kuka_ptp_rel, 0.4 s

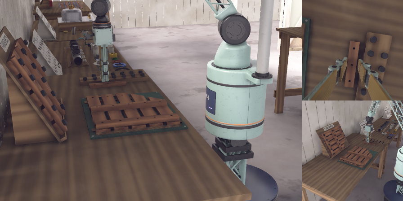R joints 17 34 123 0 23 -18, 628 -185 58, 0 0 -100, 2 -100 0, 39. Torso joints 65. Base. Camera 857 1799 613, -22 -92 -33, -97 23 -1

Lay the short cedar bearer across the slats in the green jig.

PTP_REL {A1 -0.78, A2 1.16, A3 -2.85, A4 0.00, A5 1.70, A6 0.77}
